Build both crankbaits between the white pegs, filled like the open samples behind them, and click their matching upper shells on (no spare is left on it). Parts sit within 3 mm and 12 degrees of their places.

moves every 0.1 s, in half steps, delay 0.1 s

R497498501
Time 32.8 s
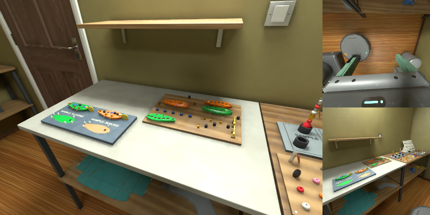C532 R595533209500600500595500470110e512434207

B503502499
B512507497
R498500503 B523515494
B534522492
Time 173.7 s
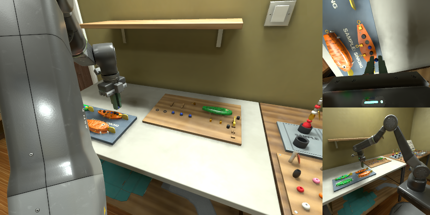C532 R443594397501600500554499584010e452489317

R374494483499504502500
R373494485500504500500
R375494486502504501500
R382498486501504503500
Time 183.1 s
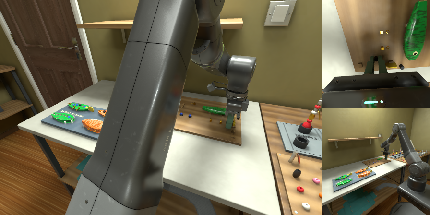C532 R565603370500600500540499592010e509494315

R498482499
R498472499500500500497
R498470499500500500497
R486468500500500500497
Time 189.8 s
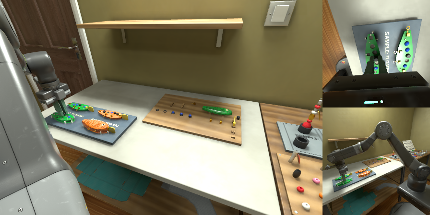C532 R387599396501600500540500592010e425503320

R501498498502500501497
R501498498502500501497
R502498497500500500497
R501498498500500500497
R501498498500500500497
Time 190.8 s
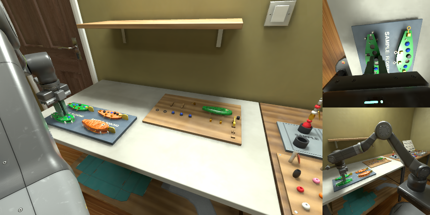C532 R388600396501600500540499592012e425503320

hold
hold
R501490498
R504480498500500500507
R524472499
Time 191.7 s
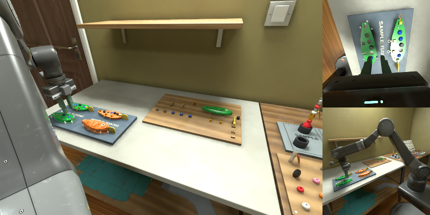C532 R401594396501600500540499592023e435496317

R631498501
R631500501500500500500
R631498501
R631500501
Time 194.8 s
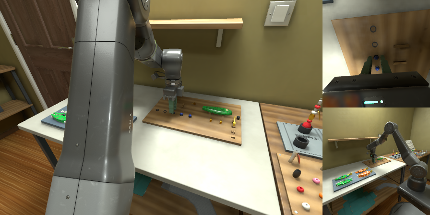C532 R512602399500600500540500592023e483494326

R499508497
hold
R499500497
R501498498500500500486
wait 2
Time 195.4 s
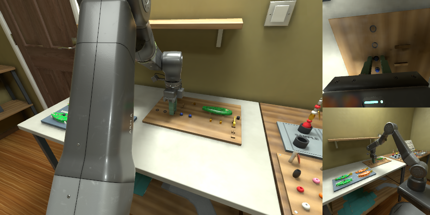C532 R512604399500600500540500592023e483495326

hold
hold
hold
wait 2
R499488497
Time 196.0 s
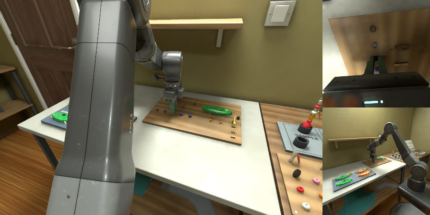C532 R512604399500600500540500592011e483495326

R495476497
R475468499
R449466499
R412472497
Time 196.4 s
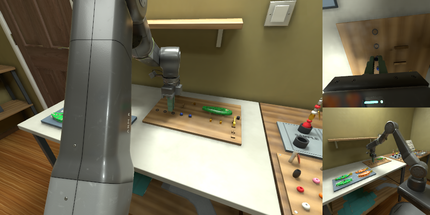C532 R506598399500600500540500592011e480492323

R384482497
R370490497
R367494495
R366494497
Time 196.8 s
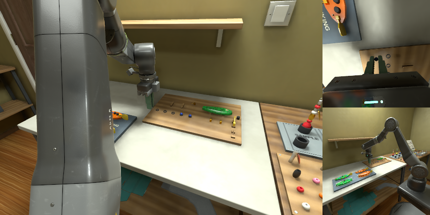C532 R479595399501600500540499592011e467489319

R366494497
R366494497
R368494496
R368494496
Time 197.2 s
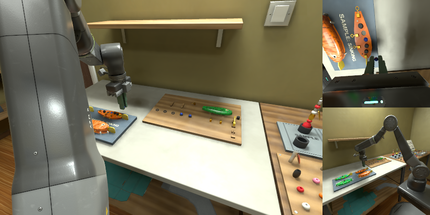C532 R449594398501600500540499592011e455489318

R366494497
R366494497
R367494495
R368492496
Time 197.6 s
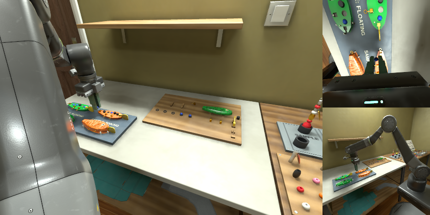C532 R419593398501600500540500592011e441493318

R368494496
R374498495
R384504497
R414510498
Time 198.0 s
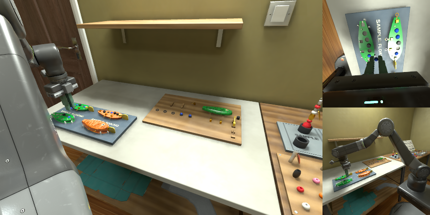C532 R391593397501600500540500592011e427500319

R443514498
R473512498
R491510499
hold
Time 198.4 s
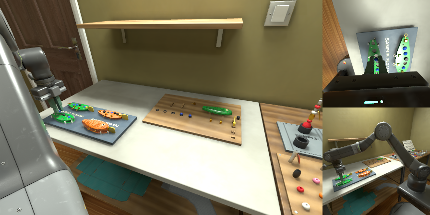C532 R383596397501600500540500592011e423504320

hold
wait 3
R502498497
hold
hold
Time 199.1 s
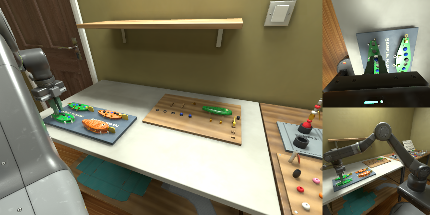C532 R383596397500600500540500592011e423504320

R503498499
hold
R501498498
R501502498
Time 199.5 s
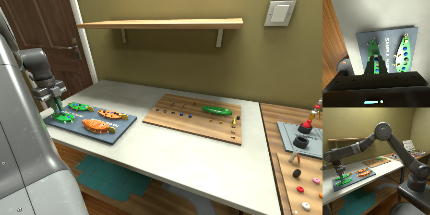C532 R383596397500600500540500592011e423504320

R501508498
R501512498
R501512498
R501508498
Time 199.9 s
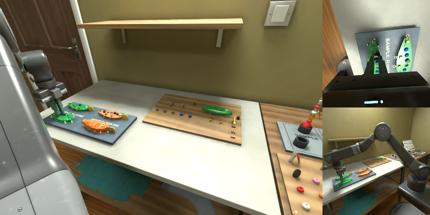C532 R383599397500600500540500592011e422505321

R502504497
R502502497
hold
hold
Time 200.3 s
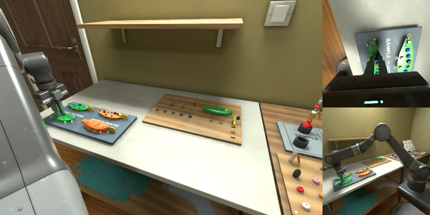C532 R383600397500600500540500592011e422505321

hold
R501498498500500500506
hold
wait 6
R501490498
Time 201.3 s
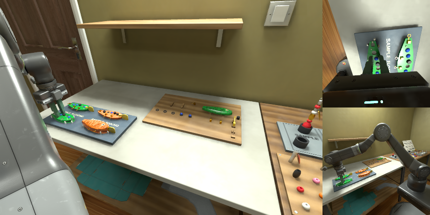C532 R383600397500600500540500592017e422505321

R504480498500500500507
R524472499
R550470498
R586476497500498500500
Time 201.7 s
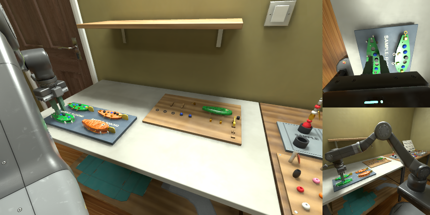C532 R389595397500600500540500592017e426502319

R611486496500496500500
R625494495500496500500
R629498497500496500500
R631498497500496500500
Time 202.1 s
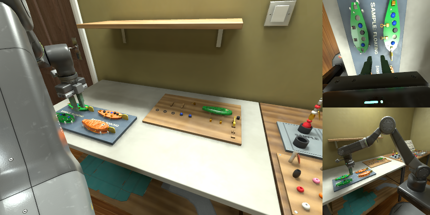C532 R415593397500600500537500593024e440493317

R631500497500494500500
R630500496501494498500
R630498496501496498500
R631498494500496500500
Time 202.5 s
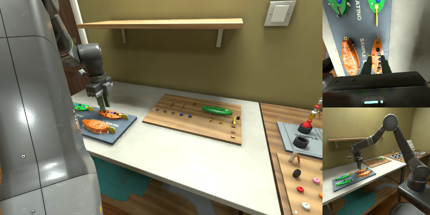C532 R444593396500600500533500594024e453489316

R631500497500494500500
R631500497
R630498496501496498500
R630498496501494498500
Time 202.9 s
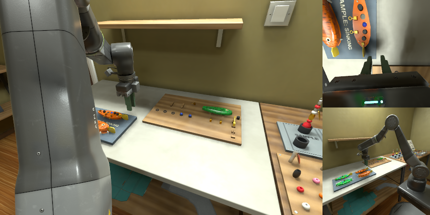C532 R472594396499600500530500595024e465487316

R630500496499494497500
R630500496499496497500
R630500496500496500500
R623504496500496500500
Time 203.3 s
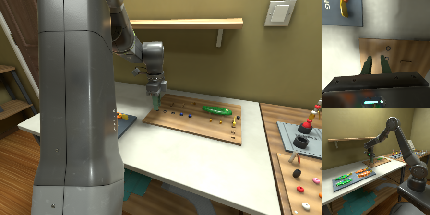C532 R501594395500600500526500597024e478489319

R608510496
R580514496
R552516497
R524514499
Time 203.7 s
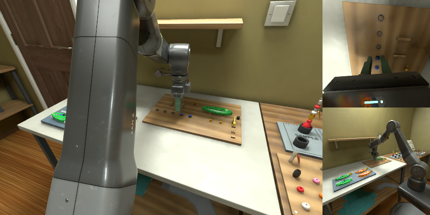C532 R520597395500600500525500597024e486492322

R510510499
hold
hold
hold
hold
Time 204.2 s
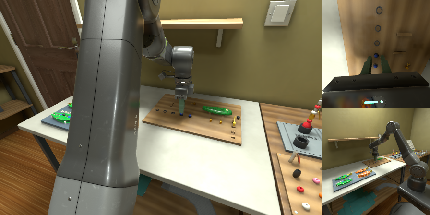C532 R521599395500600500525500597024e487493323

hold
R497500498
hold
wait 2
R501506498
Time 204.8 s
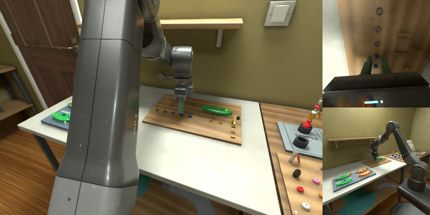C532 R521599395500600500525500597024e487493323

R501514498
R501518498
R501516498
R501512498
